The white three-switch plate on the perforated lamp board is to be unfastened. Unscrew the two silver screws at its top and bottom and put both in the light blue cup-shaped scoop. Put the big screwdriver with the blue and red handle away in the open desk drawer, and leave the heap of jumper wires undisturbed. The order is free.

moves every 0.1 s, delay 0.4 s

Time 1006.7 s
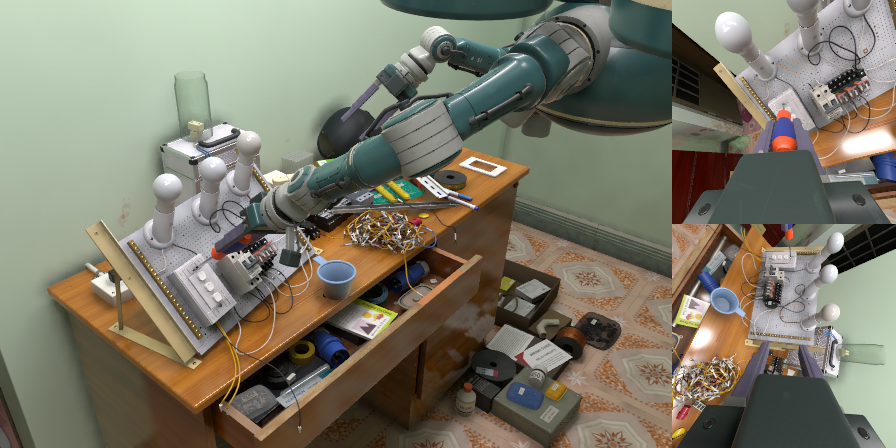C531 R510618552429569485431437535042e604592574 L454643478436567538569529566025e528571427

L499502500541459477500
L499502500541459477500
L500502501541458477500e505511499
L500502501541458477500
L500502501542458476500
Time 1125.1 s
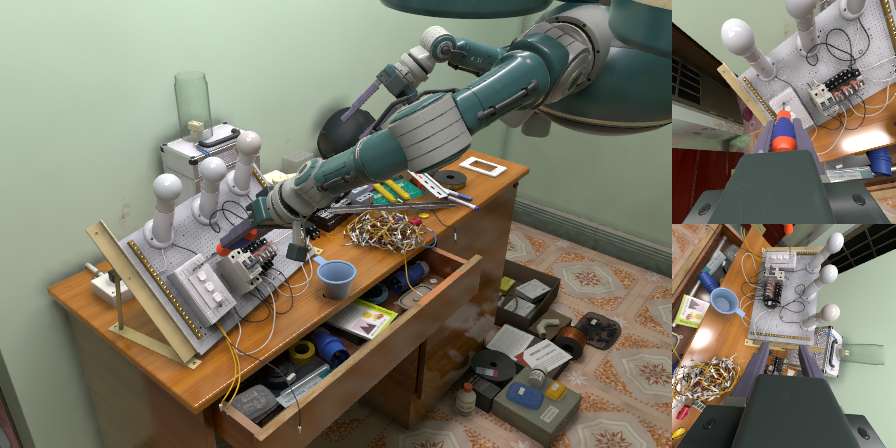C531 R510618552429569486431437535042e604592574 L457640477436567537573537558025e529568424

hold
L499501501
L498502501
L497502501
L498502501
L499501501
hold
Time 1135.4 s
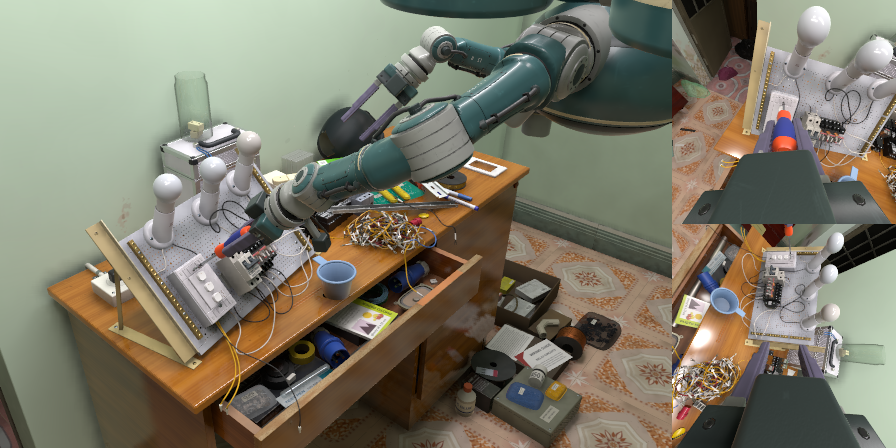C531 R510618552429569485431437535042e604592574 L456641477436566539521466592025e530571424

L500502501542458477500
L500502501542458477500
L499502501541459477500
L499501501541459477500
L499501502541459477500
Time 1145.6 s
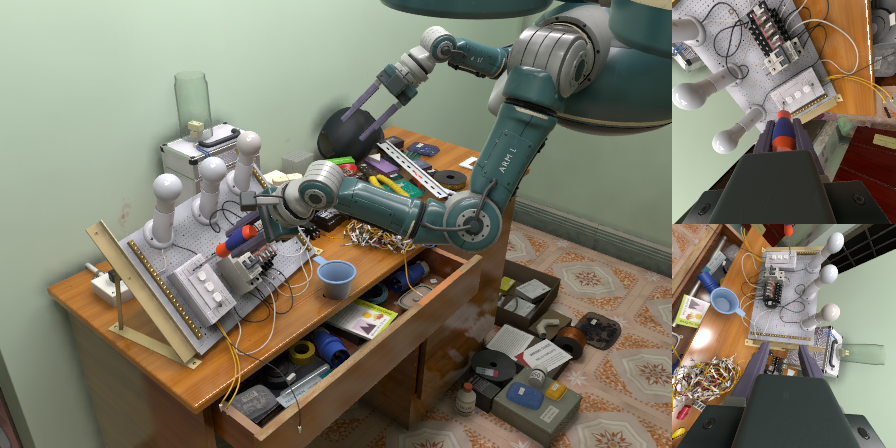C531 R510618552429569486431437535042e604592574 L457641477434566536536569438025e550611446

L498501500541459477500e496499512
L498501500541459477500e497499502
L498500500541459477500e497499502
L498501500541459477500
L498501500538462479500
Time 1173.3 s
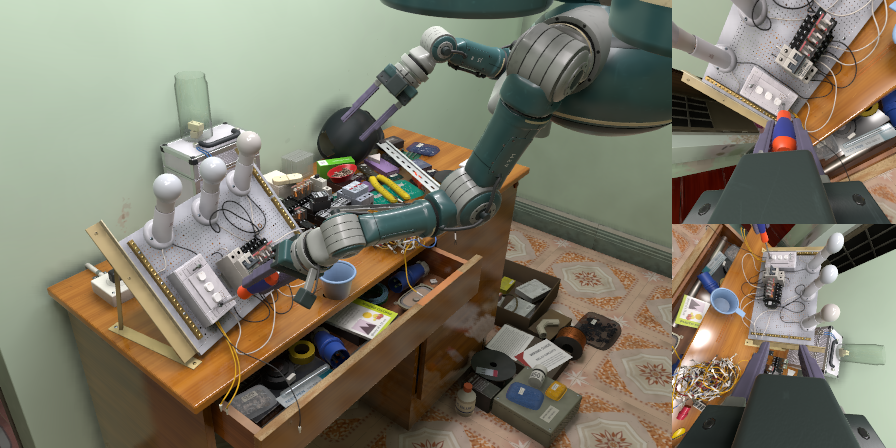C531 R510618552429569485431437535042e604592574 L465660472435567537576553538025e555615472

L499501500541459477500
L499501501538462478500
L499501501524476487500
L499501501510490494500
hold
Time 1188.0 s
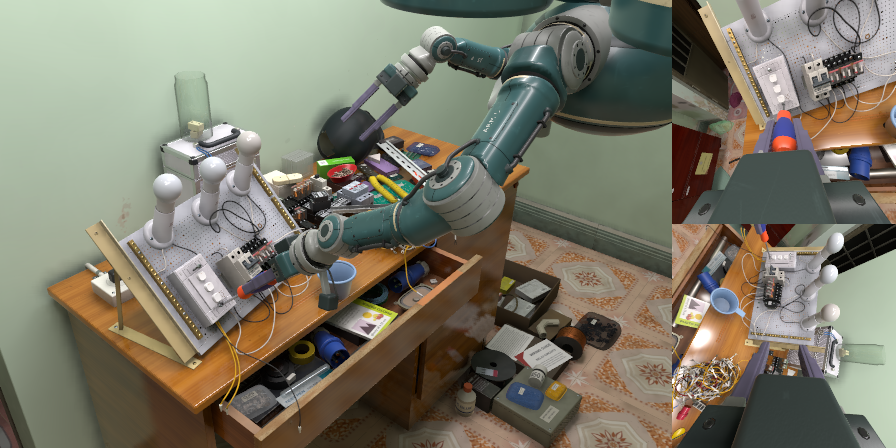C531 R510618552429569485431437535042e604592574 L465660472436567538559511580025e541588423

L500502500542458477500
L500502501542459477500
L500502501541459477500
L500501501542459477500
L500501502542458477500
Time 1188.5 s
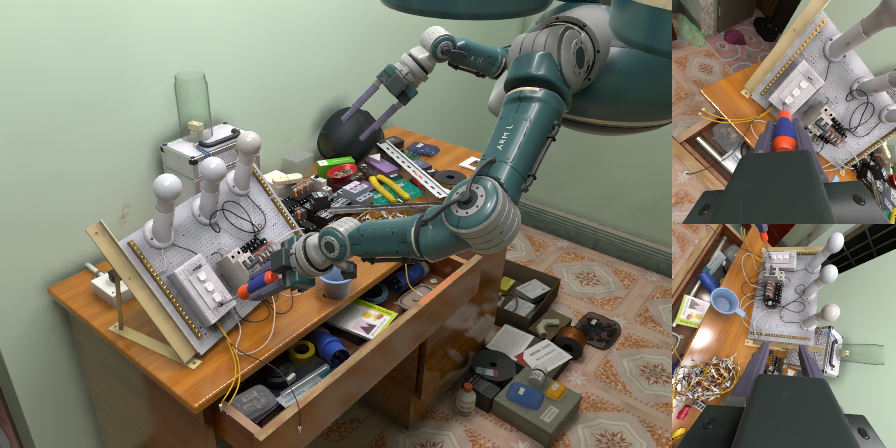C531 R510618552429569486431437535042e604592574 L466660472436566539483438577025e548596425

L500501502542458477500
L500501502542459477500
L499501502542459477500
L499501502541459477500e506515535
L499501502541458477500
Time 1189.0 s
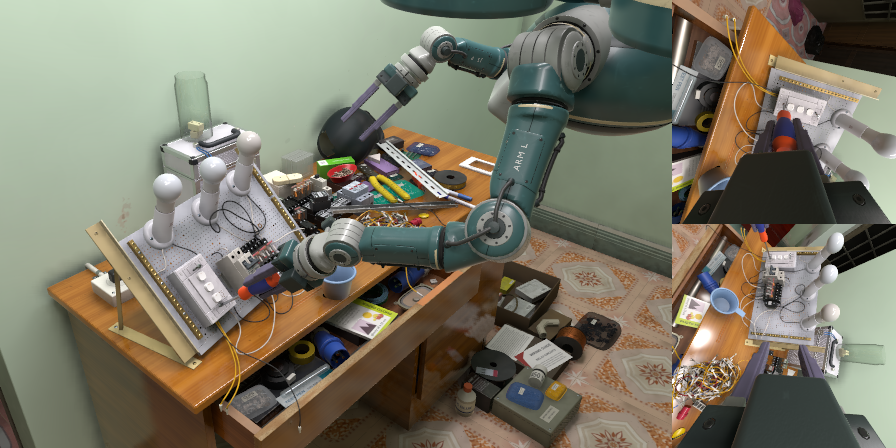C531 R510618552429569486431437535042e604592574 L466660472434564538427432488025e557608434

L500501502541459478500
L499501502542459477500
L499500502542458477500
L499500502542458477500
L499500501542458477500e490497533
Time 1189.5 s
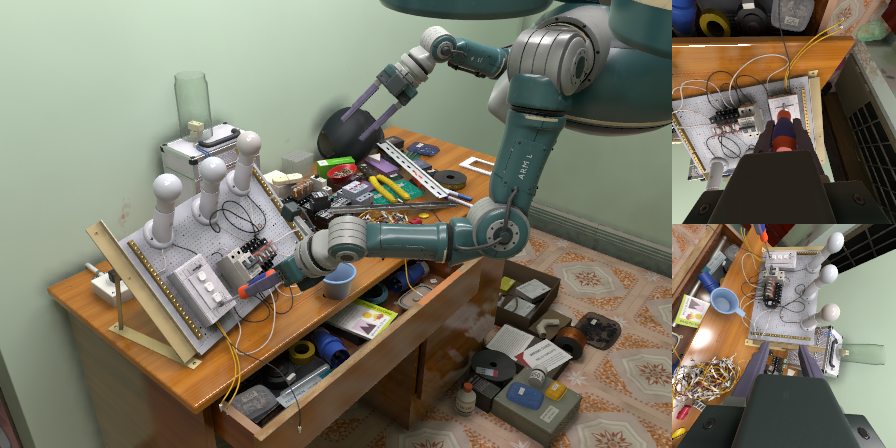C531 R510618552429569486431437535042e604592574 L466660472433565536452500412025e561616450

L498500501542459477500
L498500501541459477500
L499500501540460477500e490496517
L499501501541459477500e494498505
L499501501541459477500e497499498
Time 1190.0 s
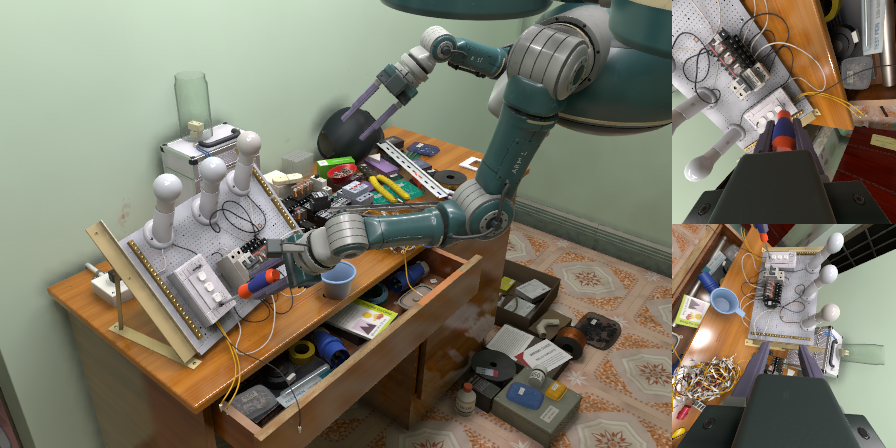C531 R510618552429569486431437535042e604592574 L466660472434566536532568434025e559617466

L499501500542459477500e497499496
L498501500541459477500e497500496
L499501500542459476500e497500496
L499501500541459476500e497500498
L499501500541459477500e497499500
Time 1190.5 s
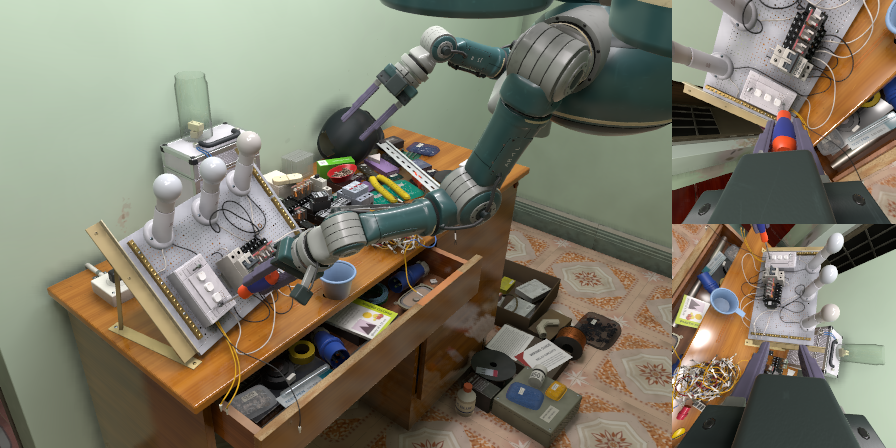C531 R510618552429569485431437535042e604592574 L466660472435567536576558528025e555615473

L499501500541459477500
L499502500542459477500
L499501500539461478500
L499501501525475486500
L499501501510490494500
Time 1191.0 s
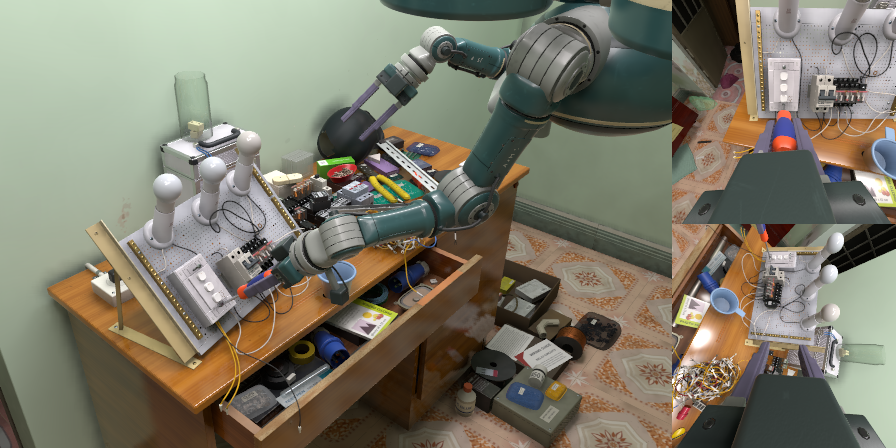C531 R510618552429569486431437535042e604592574 L466660472436566538538483591025e554615472

hold
hold
L502498500
L504496499497503502500
L504496498483517509500
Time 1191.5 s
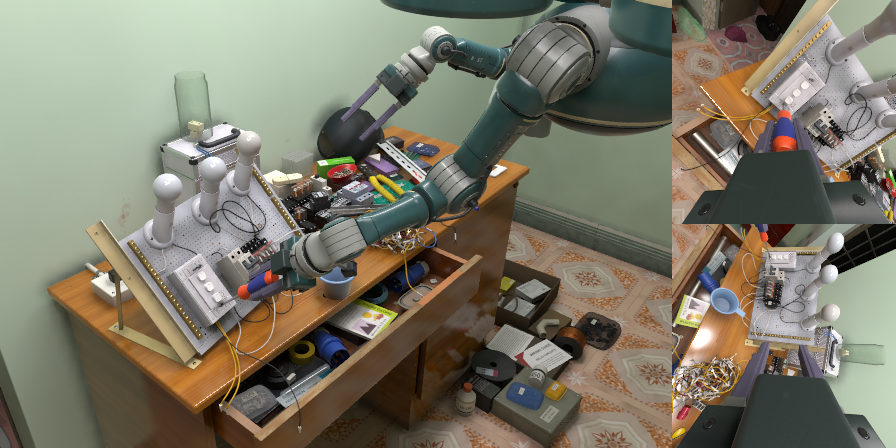C531 R510618552429569485431437535042e604592574 L466660471436566539488440579025e550612478

L501498498469532518500
L500499499461539522500
L500500500460540523500
L500499501459541523500
L500499501459541523500
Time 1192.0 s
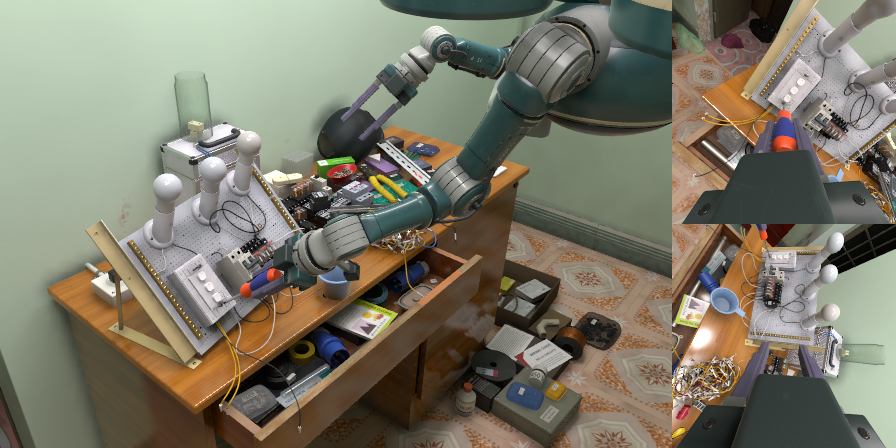C531 R510618552429569486431437535042e604592574 L467659471436566539505453588025e552613477

L500499501460541523500
L500500501460541523500
L500500500460541523500
L501500500460541523500
L501500500460541523500
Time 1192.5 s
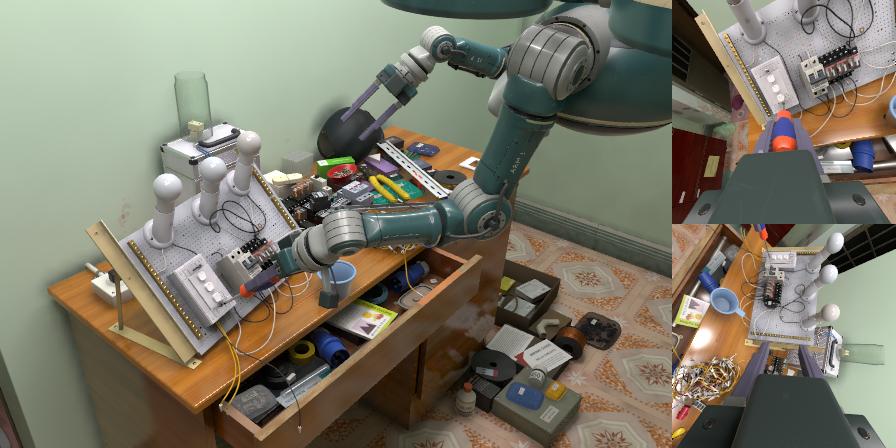C531 R510618552429569485431437535042e604592574 L467658471436568537571532564025e558616465

L501500500460541523500
L501500500460541523500
L501500500460541523500
L500500500459541523500
L500500500460541523500
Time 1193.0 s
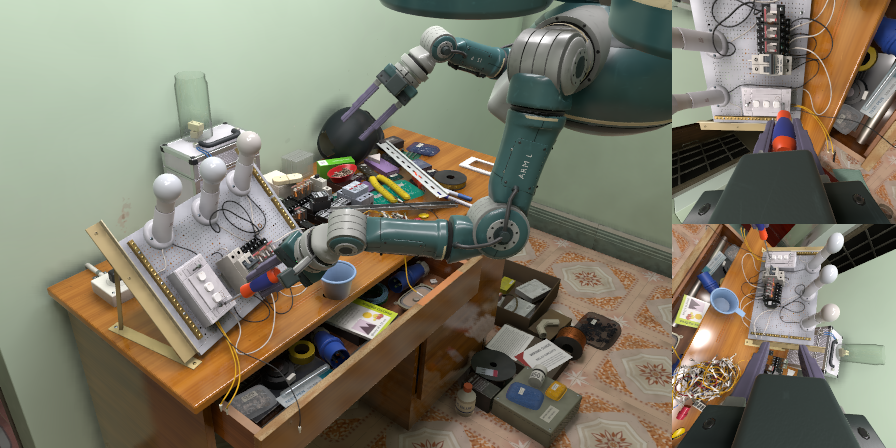C531 R510618552429569485431437535042e604592574 L467659472435567536559574468025e561616450

L500500499460541523500
L500501499460541523500
L500500499460541523500
L500500499460540523500
L500500499459541523500
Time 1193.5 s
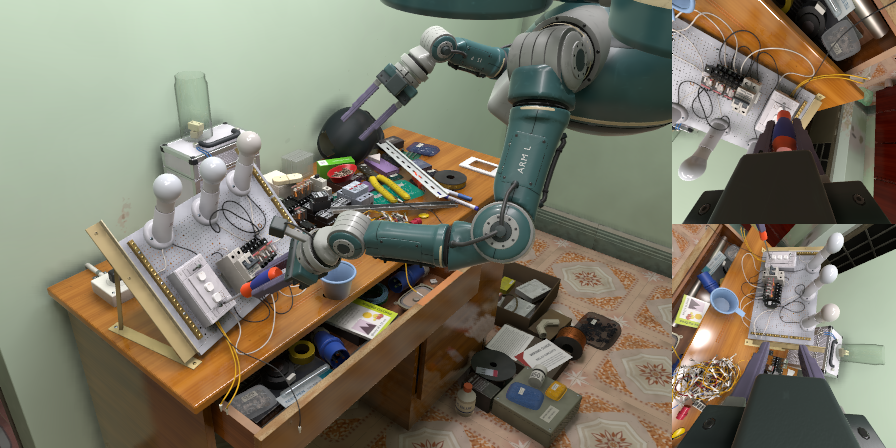C531 R510618552429569485431437535042e604592574 L467659472433565536483534407025e559609435

L500500499460540522500
L499499499459541522500e488485493
L499499499459541523500
L499499500460540523500e494494498
L499500499460540522500e495495499
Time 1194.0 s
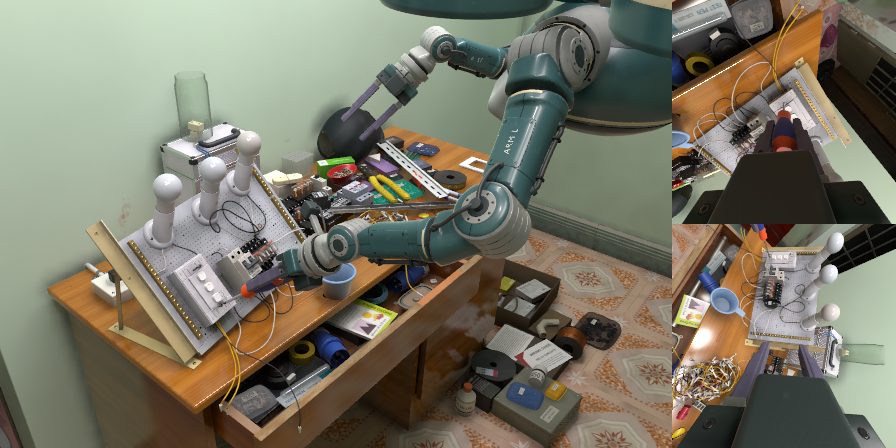C531 R510618552429569485431437535042e604592574 L467659471433564538427454449025e552598424

L500500500459541522500e496496500
L499499500459541523500e495494499
L499499500460541523500e496495499
L499499500459541523500e496496499
L500499501459541523500e497497500
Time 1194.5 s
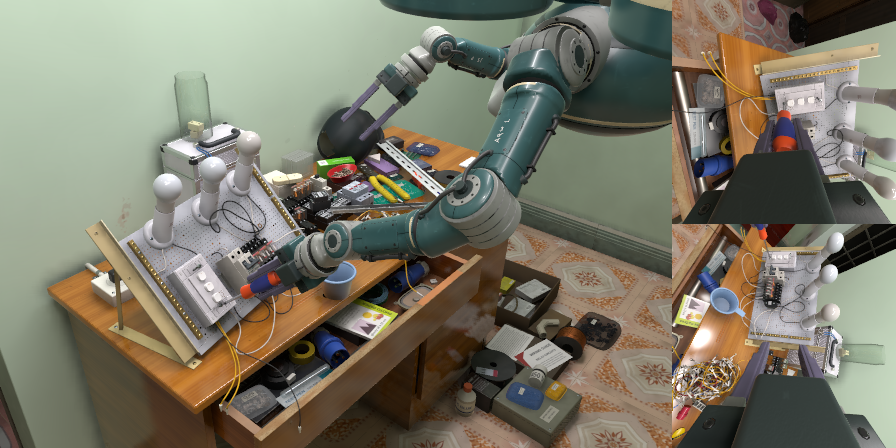C531 R510618552429569486431437535042e604592574 L467659471435565539453425547025e547592422

L500499501459541523500
L500499501459541523500
L499499501462538521500
L499500501476525514500
L498501501
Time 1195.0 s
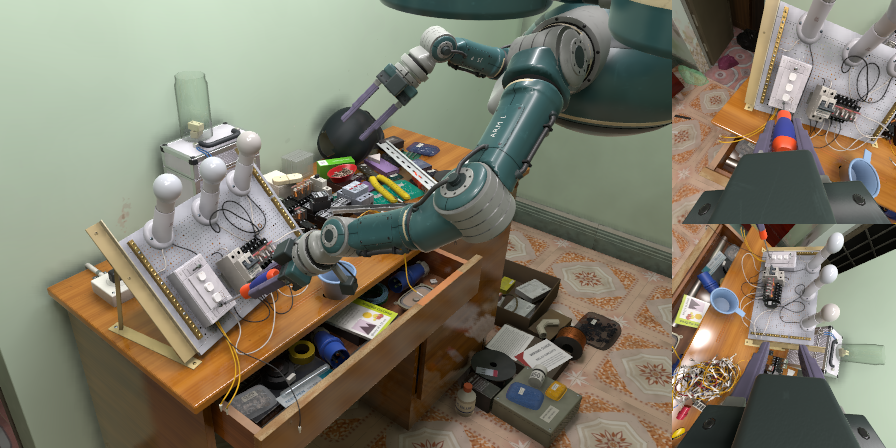C531 R510618552429569486431437535042e604592574 L467659471436567539532478592025e544590421

hold
hold
L500500500500500500500
hold
hold
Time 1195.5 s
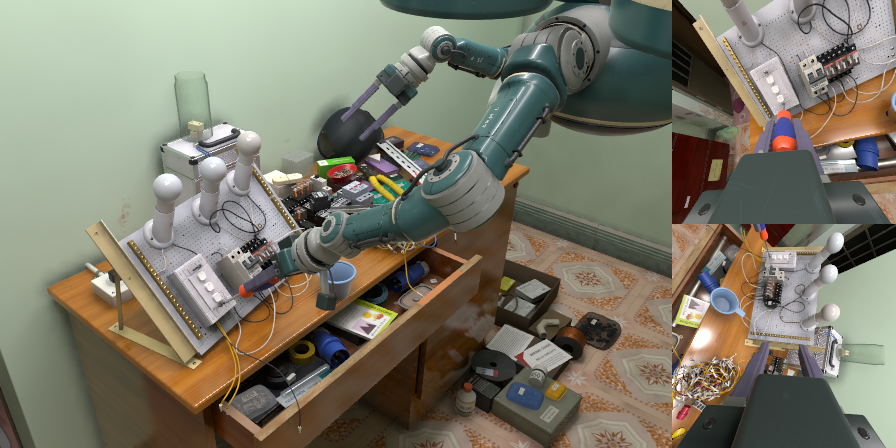C531 R510618552429569486431437535042e604592574 L466659472436567538568527568025e541586422

L499501500
L498502501
L497502501
L498501501
L499501501
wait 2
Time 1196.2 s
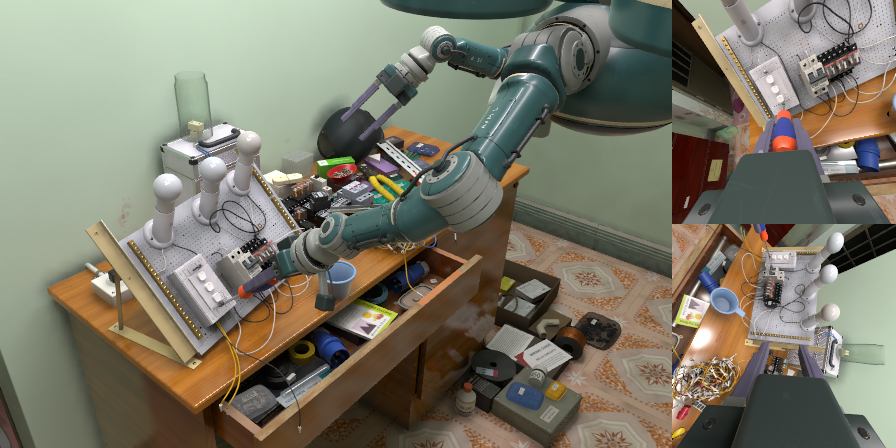C531 R510618552429569486431437535042e604592574 L466659472436567538568527568025e540586422

L499501501516484491500
L499501500532467481500
L499501500540459477500e512516502
L499502500541459477500
L500502500542458477500
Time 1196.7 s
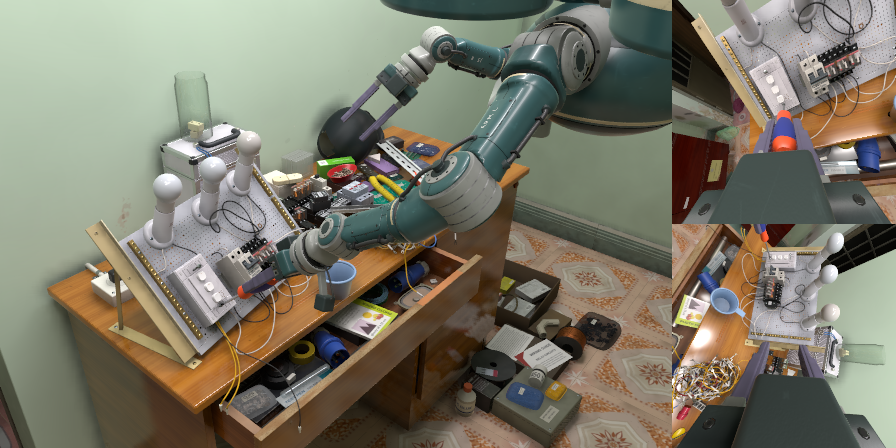C531 R510618552429569485431437535042e604592574 L466659472436567538567525570025e540587423

L500502500541459477500
L500502501541459477500
L500502501541459477500
L500502501541459477500
L500501501542459477500
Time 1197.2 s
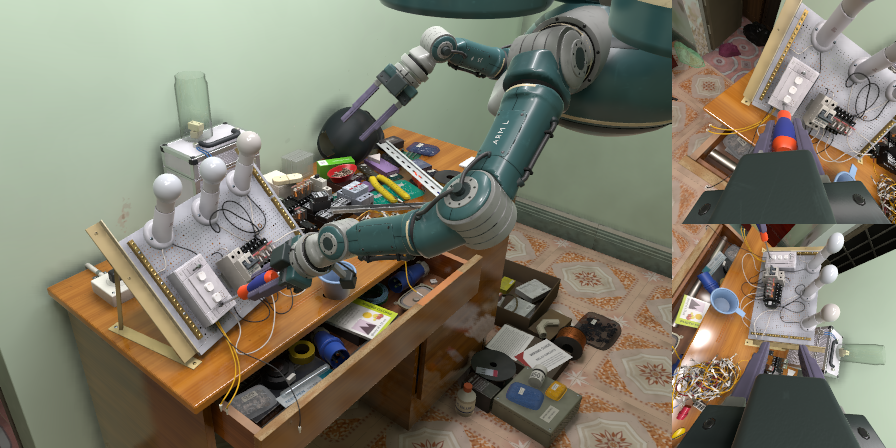C531 R510618552429569485431437535042e604592574 L466660471436566539501449586025e546593423

L500501501542458477500
L500501502541458477500
L500501502542458477500
L499501502542459477500
L499501502541459477500e506514534
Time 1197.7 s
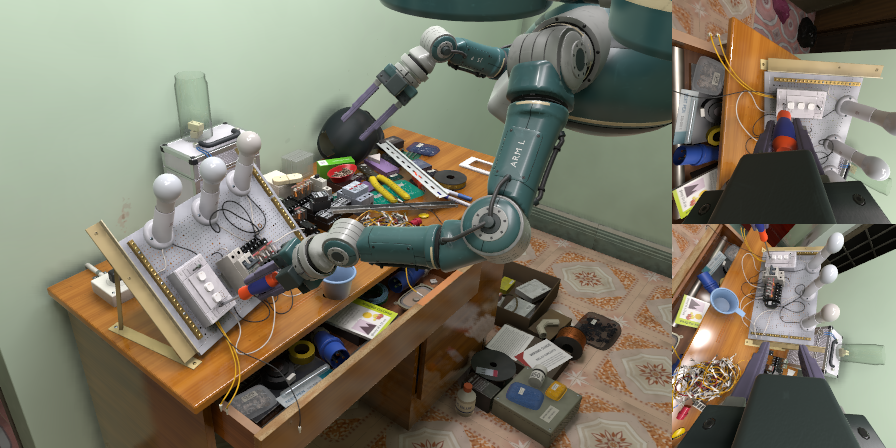C531 R510618552429569486431437535042e604592574 L466660471434564539433426509025e555605430

L499501502541459477500
L499501502541459478500
L499501502542459478500
L499500502542458477500e496503536
L499500502541458477500
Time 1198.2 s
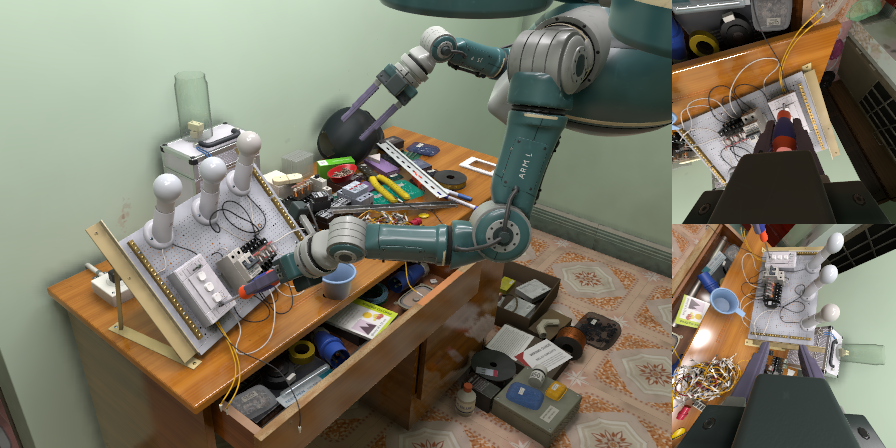C531 R510618552429569486431437535042e604592574 L466660472434565537441484421025e561614445

L498500502541459477500
L498500501541459477500
L498500501541459477500
L499500501541459477500e489495521
L499501501541459477500e493497510
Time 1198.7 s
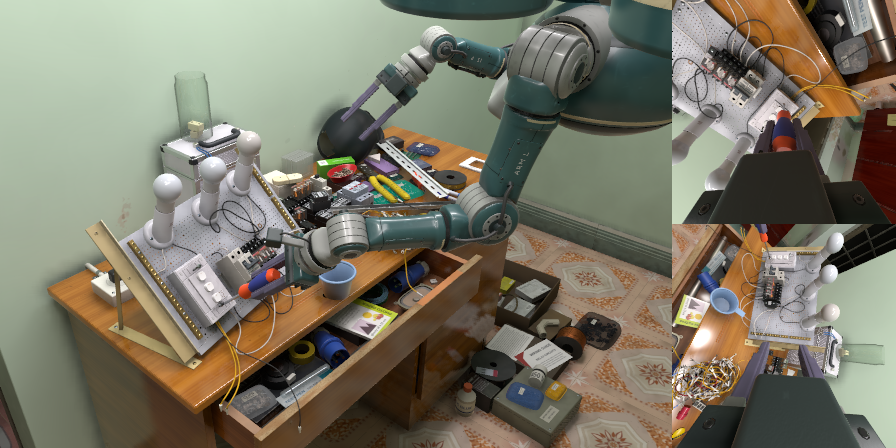C531 R510618552429569486431437535042e604592574 L466660472434566535516559421025e560617462

L499501501542459477500e497499498
L498501500541459477500e498500494
L498501500541459477500e498500495
L499501500541459476500e497499499
L499501500541459476500e497499499
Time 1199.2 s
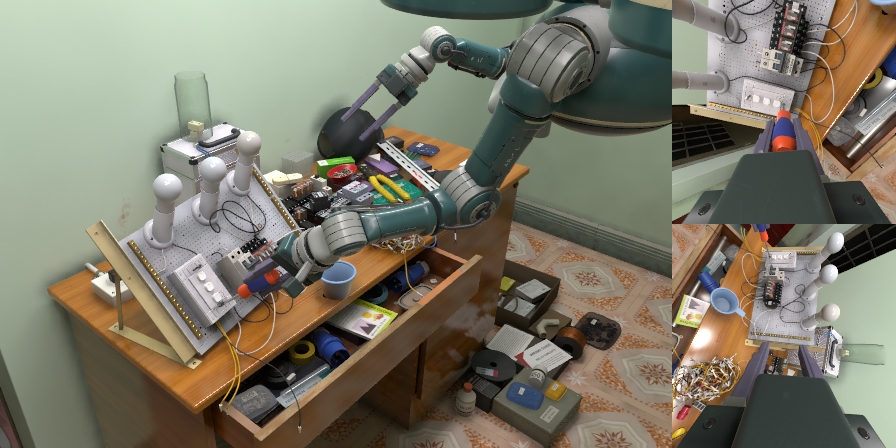C531 R510618552429569486431437535042e604592574 L466659472435567536574567508025e555615473

L499501500541459477500e498499499
L499502500541459477500
L499501500541459477500
L499501500538462478500
L499501501525475486500
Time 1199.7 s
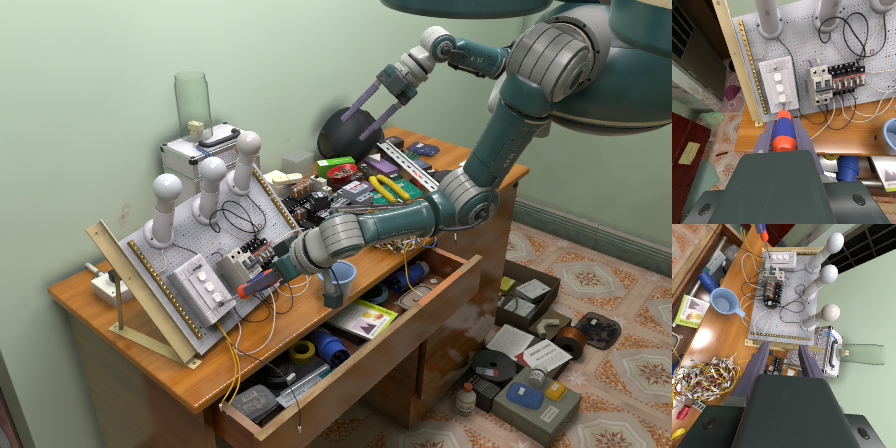C531 R510618552429569485431437535042e604592574 L466659472436567538551499586025e554615472

hold
L499501501502498499500
hold
hold
L502498500
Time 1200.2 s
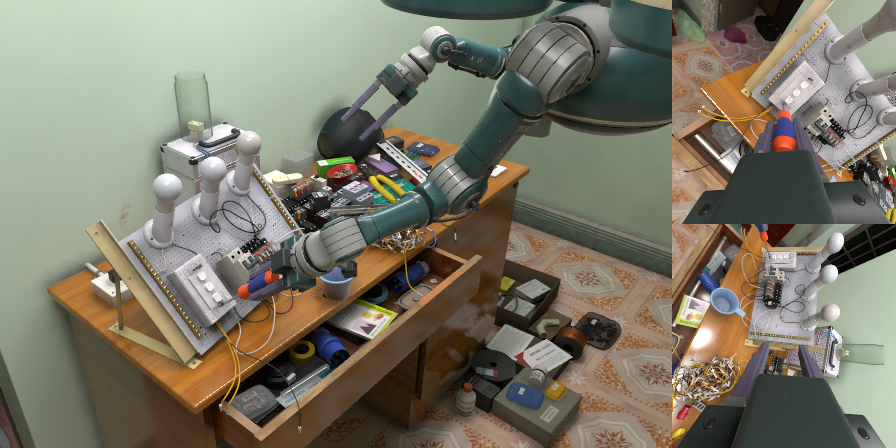C531 R510618552429569485431437535042e604592574 L466660471436566539489441580025e551612477

L504496498497503502500
L503496498483517509500
L501498499469532518500
L500499500461539522500
L500499500460540523500
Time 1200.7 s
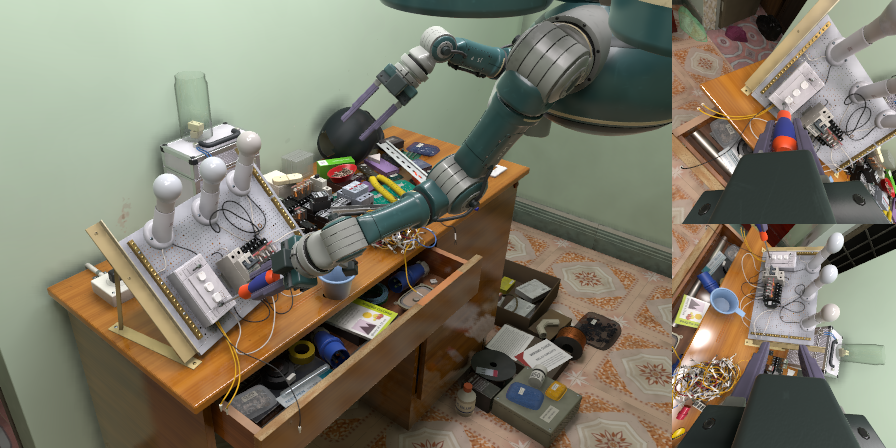C531 R510618552429569486431437535042e604592574 L466659471436566539488441580025e551612478

L500499500459541523500
L500500500460541523500
L500500501460541523500
L501500501460541523500
L501499501460541523500
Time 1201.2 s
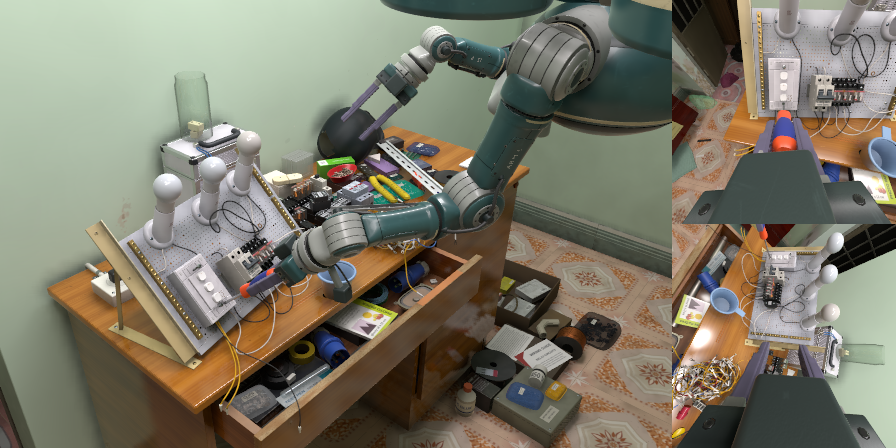C531 R510618552429569485431437535042e604592574 L467658471436567538551499586025e556615470

L501500500459541523500
L500500500460540523500
L500500500460540523500
L500500500460541523500
L501500500460541523500
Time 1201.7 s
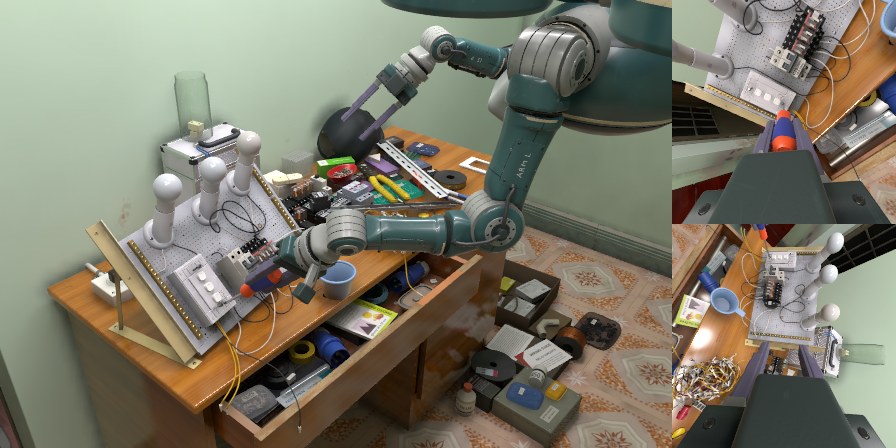C531 R510618552429569485431437535042e604592574 L467658472436568536574566508025e561616456

L501500500460541523500
L501500500460541523500
L500500499459541523500
L500500499459541523500
L500500499460540522500
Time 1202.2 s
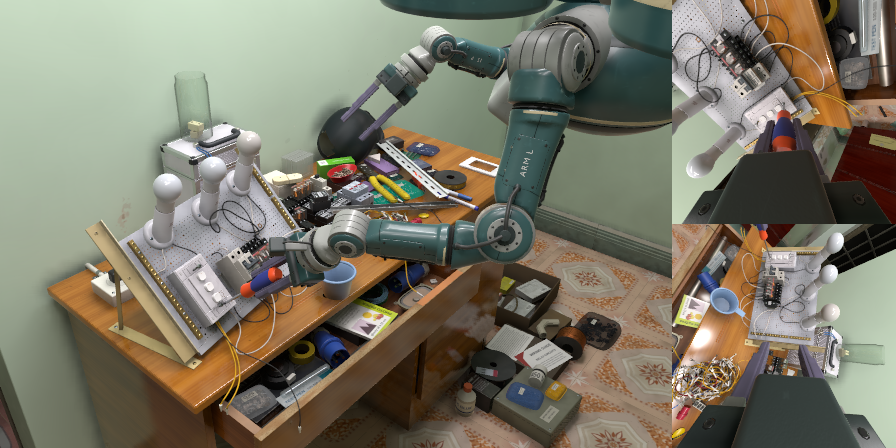C531 R510618552429569485431437535042e604592574 L467659472434566535516559421025e561612440

L500501499459541522500
L500500499460541522500
L500500499460541523500
L500500499460540523500e489487494
L499500499460540523500e494493497
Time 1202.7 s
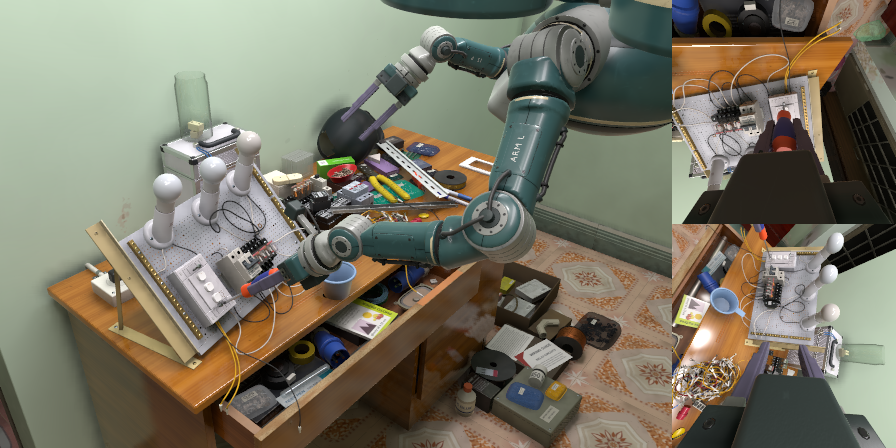C531 R510618552429569485431437535042e604592574 L467659471433564537441485420025e555602427

L499499499460540522500e494494498
L499499500459541522500e494494499
L499499500459541523500e494493499
L499499500459541523500e495494499
L499499500459541523500e496496499
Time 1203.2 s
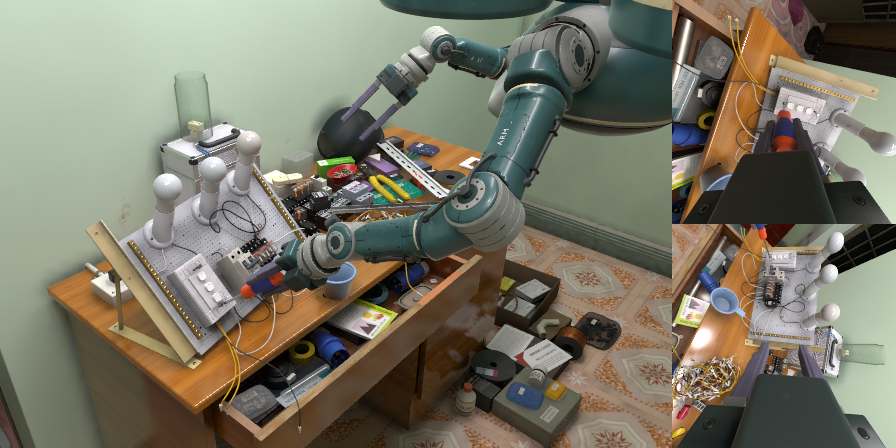C531 R510618552429569486431437535042e604592574 L467659471434564539433426507025e548593422

L499499501459541523500e496497500
L500499501459541523500e497497500
L500499500459541523500
L500499501459541523500
L499499501462539522500
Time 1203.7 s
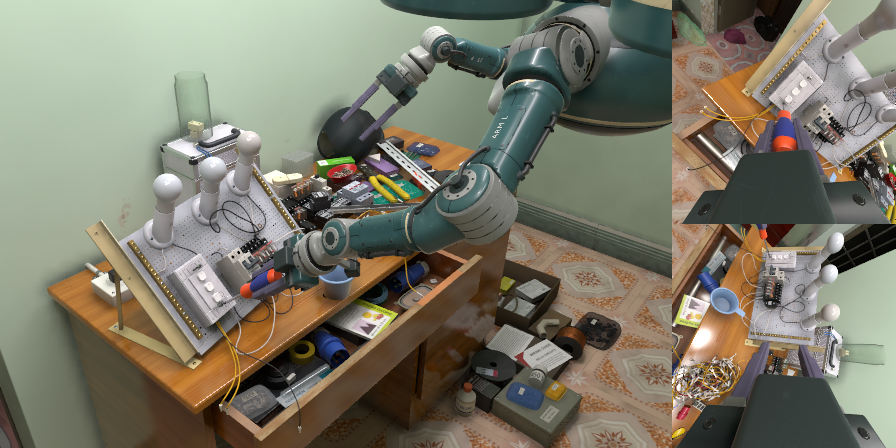C531 R510618552429569486431437535042e604592574 L467659471436566539499448586025e545590421

L499500501476525514500
L498502501
hold
L500501500500499500500
L500500499
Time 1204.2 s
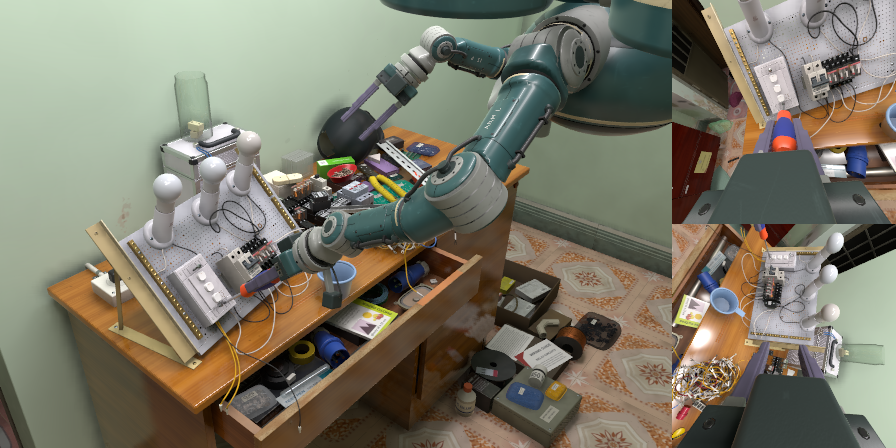C531 R510618552429569486431437535042e604592574 L467658471436567538567523571025e542586421

L500500500500500500500
hold
hold
L499501500
L498501501
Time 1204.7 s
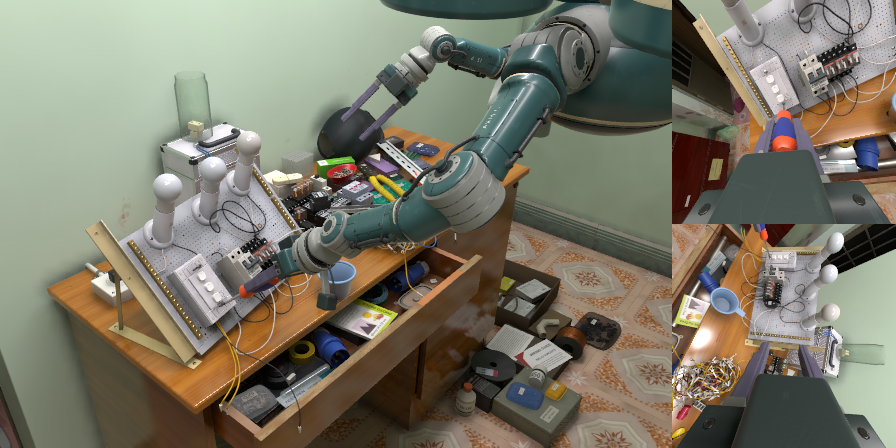C531 R510618552429569486431437535042e604592574 L466659472436567537568527568025e541586422

L498502501
L498501501
L499501501
hold
hold
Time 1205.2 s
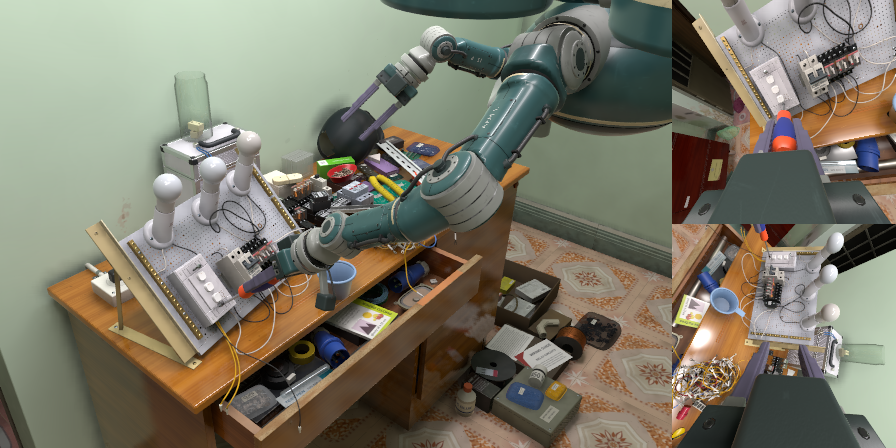C531 R510618552429569486431437535042e604592574 L466659472436567538568527568025e540586422

L499501501516484491500
L499501500532468482500
L499501500541459477500
L499501500541459477500
L499501500541458477500e515519505
L499502500542458477500
